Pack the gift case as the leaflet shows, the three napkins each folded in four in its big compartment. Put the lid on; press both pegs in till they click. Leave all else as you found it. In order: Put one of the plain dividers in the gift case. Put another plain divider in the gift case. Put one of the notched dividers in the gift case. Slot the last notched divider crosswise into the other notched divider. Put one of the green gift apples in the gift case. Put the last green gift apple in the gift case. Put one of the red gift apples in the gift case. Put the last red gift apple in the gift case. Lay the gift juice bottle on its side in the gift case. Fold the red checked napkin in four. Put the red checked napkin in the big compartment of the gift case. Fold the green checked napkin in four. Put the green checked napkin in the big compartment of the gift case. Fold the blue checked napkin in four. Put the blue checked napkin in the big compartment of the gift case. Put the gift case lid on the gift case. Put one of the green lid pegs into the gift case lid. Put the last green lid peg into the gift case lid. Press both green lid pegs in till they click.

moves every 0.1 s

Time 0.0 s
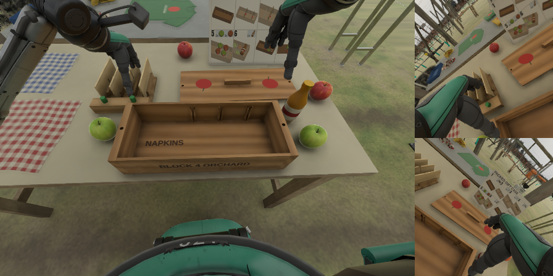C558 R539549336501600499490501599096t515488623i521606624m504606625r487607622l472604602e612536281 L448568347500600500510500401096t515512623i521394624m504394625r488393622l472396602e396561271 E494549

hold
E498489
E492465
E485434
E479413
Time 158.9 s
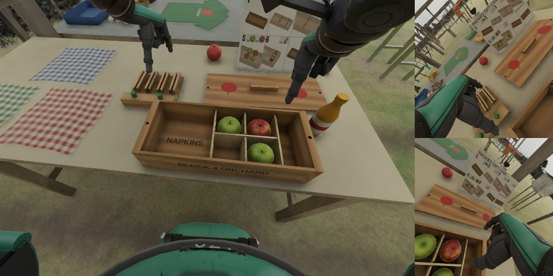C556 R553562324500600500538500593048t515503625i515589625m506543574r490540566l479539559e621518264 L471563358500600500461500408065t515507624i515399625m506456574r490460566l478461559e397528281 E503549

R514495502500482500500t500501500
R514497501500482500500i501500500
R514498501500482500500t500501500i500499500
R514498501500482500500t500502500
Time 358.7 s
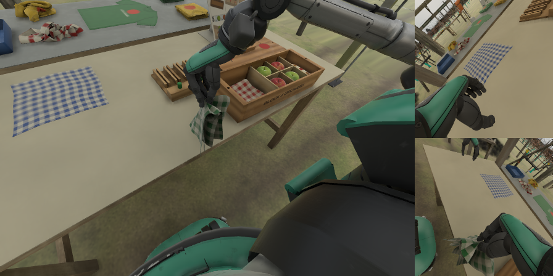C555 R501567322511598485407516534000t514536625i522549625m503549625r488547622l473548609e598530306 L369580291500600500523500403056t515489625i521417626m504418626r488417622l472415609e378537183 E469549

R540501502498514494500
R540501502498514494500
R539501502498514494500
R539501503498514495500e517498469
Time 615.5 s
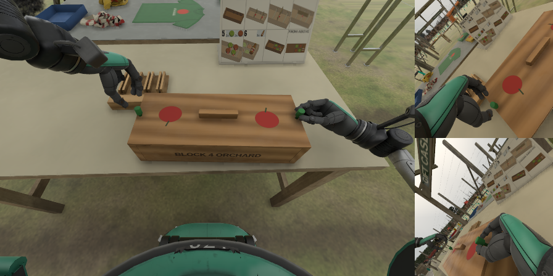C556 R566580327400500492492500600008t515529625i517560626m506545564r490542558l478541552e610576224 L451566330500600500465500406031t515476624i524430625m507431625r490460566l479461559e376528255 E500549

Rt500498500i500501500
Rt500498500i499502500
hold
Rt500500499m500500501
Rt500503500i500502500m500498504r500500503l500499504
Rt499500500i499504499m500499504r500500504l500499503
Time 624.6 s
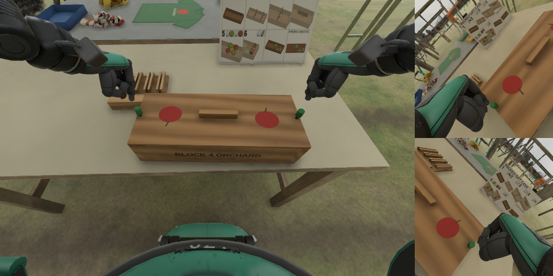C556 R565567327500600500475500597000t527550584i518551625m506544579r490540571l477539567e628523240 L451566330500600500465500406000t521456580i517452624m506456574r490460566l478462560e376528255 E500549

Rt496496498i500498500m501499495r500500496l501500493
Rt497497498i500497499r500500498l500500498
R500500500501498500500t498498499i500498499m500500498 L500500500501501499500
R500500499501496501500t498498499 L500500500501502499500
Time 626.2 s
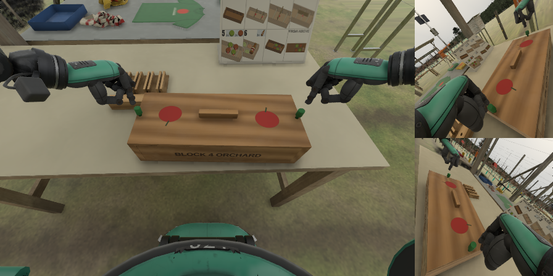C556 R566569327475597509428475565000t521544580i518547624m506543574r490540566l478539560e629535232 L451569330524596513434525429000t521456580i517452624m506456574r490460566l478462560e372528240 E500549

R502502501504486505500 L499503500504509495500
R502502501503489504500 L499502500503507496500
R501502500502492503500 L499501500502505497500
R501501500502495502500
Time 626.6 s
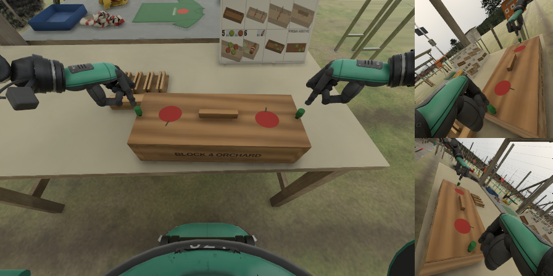C556 R566570328468594509420468551000t521544580i518547624m506543574r490540566l478539560e629533234 L451570330531594514429532438000t521456580i517452624m506456574r490460566l478462560e372529240 E500549

L500500499501501499500
L500500499
hold
hold
R499501499 L500501501
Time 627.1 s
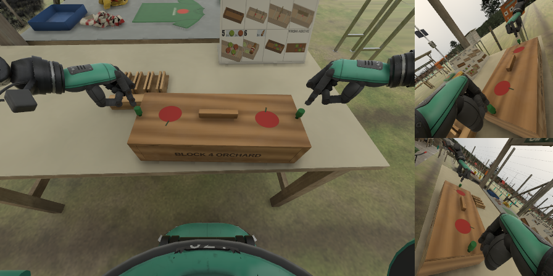C556 R566570328467594509420467549000t521544580i518547624m506543574r490540566l478539560e629533234 L451570330532594514429534439000t521456580i517452624m506456574r490460566l478462560e372529239 E500549

R498502498 L500502502
R497504498 L500503503
R497505498 L500504503
R497505499 L500505503
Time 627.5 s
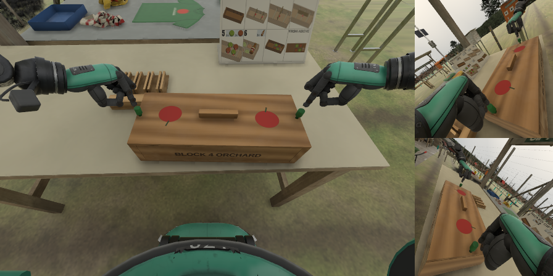C556 R565571327467594509420467549000t521544580i518547624m506543574r490540566l478539560e629533234 L451572331532594514429534439000t521456580i517452624m506456574r490460566l478462560e372529240 E500549

R498505499 L500505502
R499505499 L500504501
R500505499 L500503500
R500503499 L500503500
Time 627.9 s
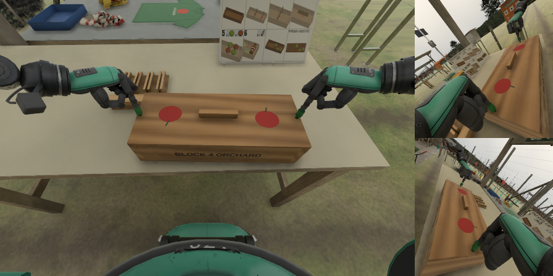C556 R565574327467594509420467549000t521544580i518547624m506543574r490540566l478539560e629534234 L451573332532594514429533439000t521456580i517452624m506456574r490460566l478462560e373529241 E500549

R500502500
L500501500
hold
hold
R500502500 L500501500
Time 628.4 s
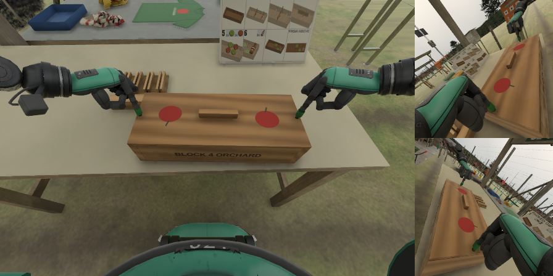C556 R565574327467594509420467549000t521544580i518547624m506543574r490540566l478539560e629534234 L451574332532594514429533439000t521456580i517452624m506456574r490460566l478462560e373529241 E500549

R500504500 L500504500
R500507500 L500506500
R500508500i499501500 L500508499
R500509500 L499511499i500499500
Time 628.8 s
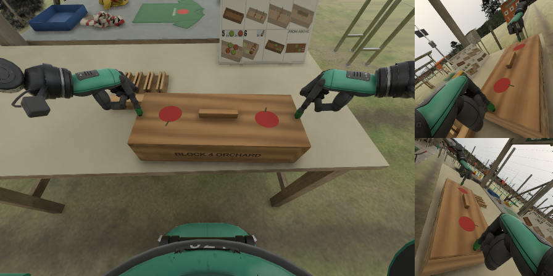C556 R565576327467594510420466549000t521544580i517548625m506543574r490540566l478539560e629533234 L451575332532594515429534439000t521456580i517451625m506456574r490460566l478462560e373530241 E500549

R500510500 L499513500
R500512500i500501500 L499514501i499500500
R500513501 L499515501i500504499
R500514501498499499500 L499516501
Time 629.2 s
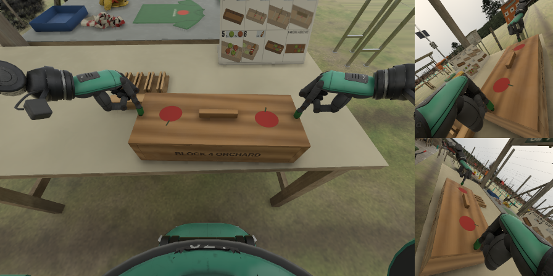C557 R566579326467594511420466549000t521544580i517548625m506543574r490540566l478539560e630535233 L452577330533593516429535439000t521456580i516448626m506456574r490460566l478462560e373532241 E500549

R499515501
R499510501 L500511502i501505498
R500512500i499502501 L499513501
R500514500 L499515501i501505498
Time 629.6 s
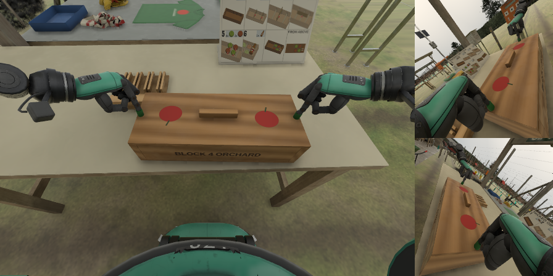C556 R565578328467594510420466549000t521544580i517547624m506543574r490540566l478539560e629533236 L451577332533593516429535439000t521456580i517451625m506456574r490460566l478462560e373530242 E500549

R499515501i499502501 Li500502499
R499516501 L500516502
L500517502
Ri499500500 Li500501500
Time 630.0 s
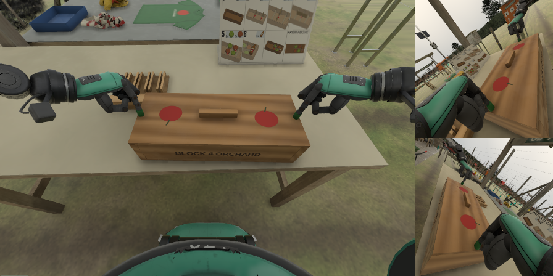C556 R566580326466594511420465549000t521544580i517549625m506543574r490540566l478539560e630535234 L452579331533593517429536439000t521456580i517451625m506456574r490460566l478462560e373532241 E500549

R498517502i500499500 L499518502
Li500503499
Li501507497
hold
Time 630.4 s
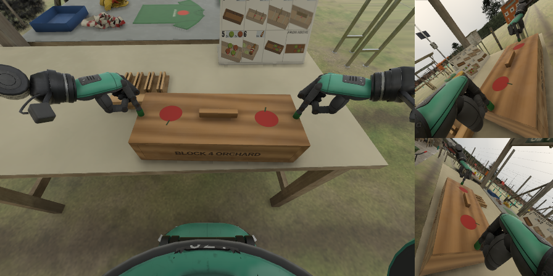C556 R566580326466593511420465549000t521544580i517548625m506543574r490540566l478539560e630535234 L452579331533593517429536439000t521456580i517450625m506456574r490460566l478462560e373532241 E500549

hold
Li501504498
Ri500499500
hold
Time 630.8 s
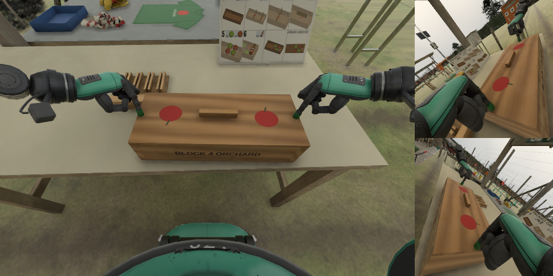C556 R566580326466593511420465549000t521544580i517548625m506543574r490540566l478539560e629535234 L452579331533593517429536439000t521456580i517451625m506456574r490460566l478462560e373532241 E500549

Li500504499
Li501510496
Ri500501500 Li502512495
R499515501 L499517502i502512495
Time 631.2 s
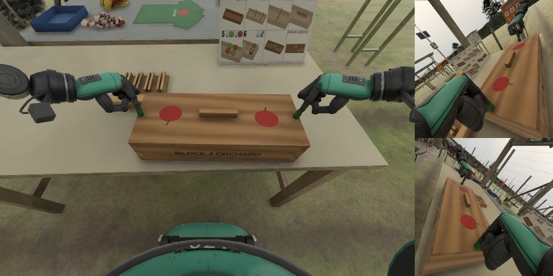C556 R566580326466594511420465549000t521544580i517548624m506543574r490540566l478539560e630535234 L452579331533593517429536439000t521456580i517452624m506456574r490460566l478462560e373532241 E500549

R499514501i499500500 L499516502i502509496
R499510501i499500500 L499513502496501503500i502510496
R499506501497500498500 L499510501i502511495
R500500502497501498500i500501500 L498506501496500503500
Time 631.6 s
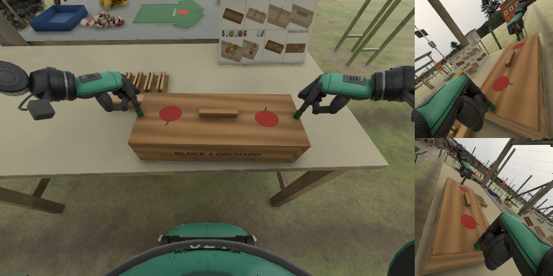C556 R565578328467594510420467549000t521544580i517548624m506543574r490540566l478539560e629533236 L451577333532594515428534439000t521456580i518454624m506456574r490460566l478462560e373530243 E500549

R501494503497502497500 L496501502496499503500i502512494
R504488506497505495500i499502500 L492495503495497505500i502511495
R507484507496507493500i499502501 L489489503495495507500
R511484508495509491500i500502501 L486484504494493510500i499494503
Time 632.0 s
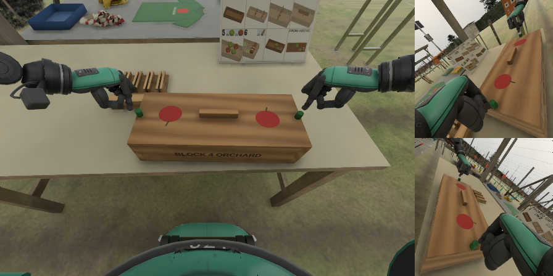C556 R567574328473596507421474555000t521544580i517546624m506543574r490540566l478539560e629532235 L448574332526596510429526435000t521456580i519464619m506456574r490460566l478462560e373529242 E500549

R514484510495511489500 L484483506493492512500i498492504
R516484512495512488500 L482484507493491513500i498492504
R515484513494513488500 L480484508493490512500i499494502
R516485513495513489500 L479485508494489511500
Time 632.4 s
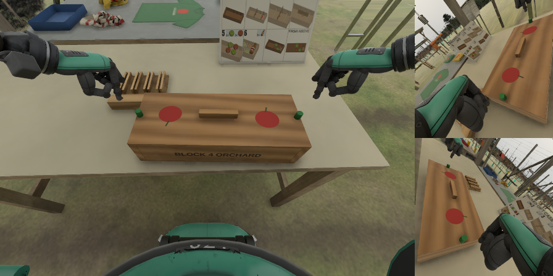C556 R573568333489599503428490569000t521544580i518548625m506543574r490540566l478539560e629526239 L440568335509600503435508424000t521456580i518455624m506456574r490460566l478462560e373529246 E500549

R518486513495514490500 L478486508495489509500i500498501
R522488513496514493500 L477488507496489507500i500498501
R526490513498515495500 L475489507497489505500
R529492514499515497500 L473491508498489503500
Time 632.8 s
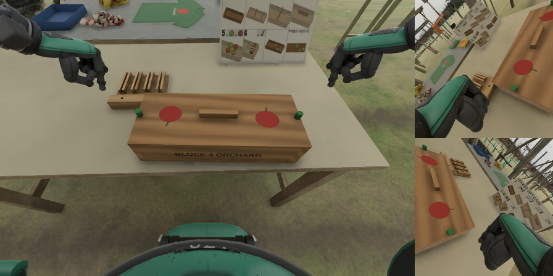C556 R582563338500600498442502582000t521544580i518548625m506543574r490540566l478539560e628520242 L431563337499600498447497415000t521456580i518453624m506456574r490460566l478462560e374528248 E500549

R530492514500516499500 L473492508500489501500
R528493513500515499500 L475493507501489501500
R525494512500513499500 L478495506500491501500
R519495509500510499500 L483496505500493500500
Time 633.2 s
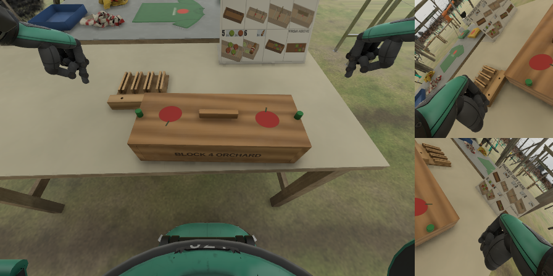C556 R593560343501600498460502592000t521544580i518548625m506543574r490540566l478539560e628518242 L421560340498600497460497408000t521456580i518453624m506456574r490460566l478462560e373527246 E500549

R513497506500507500500 L489497504500495500500
R507499503 L494498502
L498499500
hold
